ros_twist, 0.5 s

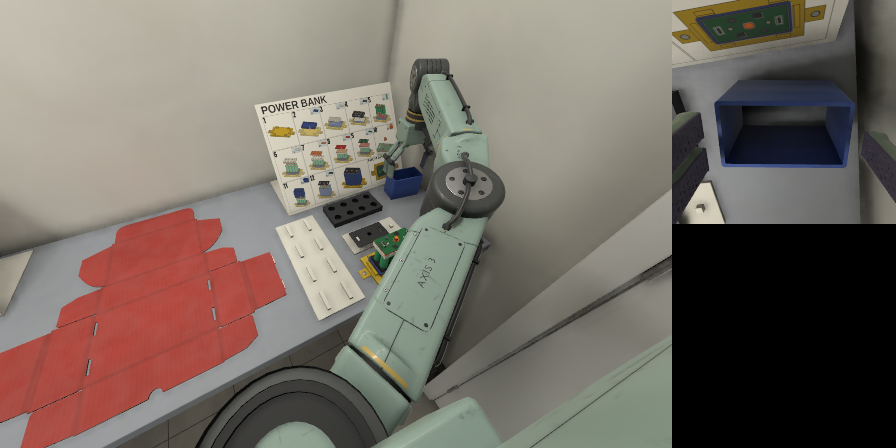R 726 -462 87, 0 0 -100, -7 -100 0, 106. Base. Head -22 46. Camera 231 -31 489, 65 -26 -72, -38 -93 0

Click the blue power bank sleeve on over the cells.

twist: {linear: {x: 0.000, y: 0.000, z: -0.045}, angular: {x: 0.00, y: 0.00, z: 0.00}}
gripper: {position: 0.106}
cmd_vel: {linear: {x: 0.000, y: 0.000}, angular: {z: 0.000}}
head: {pan: 0.00, tilt: 0.00}
